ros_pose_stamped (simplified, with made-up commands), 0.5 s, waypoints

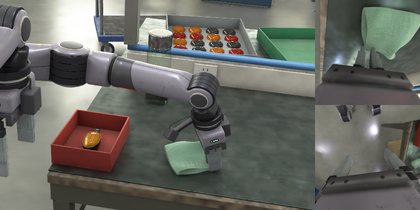R 339 37 978, 0 0 -100, 0 100 0, 94. L 653 402 779, 19 24 -95, -38 91 15, 17. Camera 668 -635 1441, -13 88 -45, 98 18 6
right_pose: {position: {x: 0.3388, y: 0.0371, z: 0.9780}, orientation: {x: 0.000, y: 1.000, z: 0.000, w: 0.000}}
right_gripper: {position: 0.0940}
left_pose: {position: {x: 0.6528, y: 0.4022, z: 0.7789}, orientation: {x: -0.186, y: 0.971, z: 0.099, w: 0.116}}
left_gripper: {position: 0.0172}

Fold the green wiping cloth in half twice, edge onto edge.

right_pose: {position: {x: 0.3389, y: 0.0372, z: 0.9779}, orientation: {x: 0.000, y: 1.000, z: 0.000, w: 0.000}}
left_pose: {position: {x: 0.6545, y: 0.4004, z: 0.7778}, orientation: {x: -0.188, y: 0.969, z: 0.118, w: 0.113}}
left_gripper: {position: 0.0169}
